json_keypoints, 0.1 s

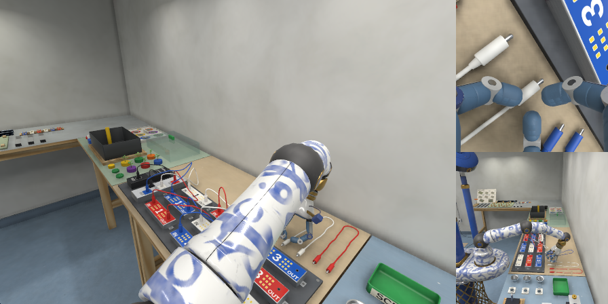R 554 150 19, -48 4 -88, -39 88 25, 21, tips 0 -19 132, 16 9 132, -16 9 133. Base. Camera 46 -135 538, 62 69 -37, 75 -66 1
{"arm": {"points": [611.1, 145.3, 124.6, 562.2, 131.4, 14.0, 546.0, 167.8, 24.2], "thumb": [0.0, -18.5, 132.2], "index": [16.3, 8.9, 132.1], "middle": [-16.2, 9.3, 132.5]}, "base": [0.0, 0.0, 0.000]}

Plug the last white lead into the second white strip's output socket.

{"arm": {"points": [611.5, 141.3, 120.3, 562.3, 128.2, 9.6, 546.7, 165.1, 20.0], "thumb": [0.0, -18.8, 132.0], "index": [16.6, 9.0, 132.3], "middle": [-16.4, 8.9, 132.2]}, "base": [0.0, 0.2, 0.000]}
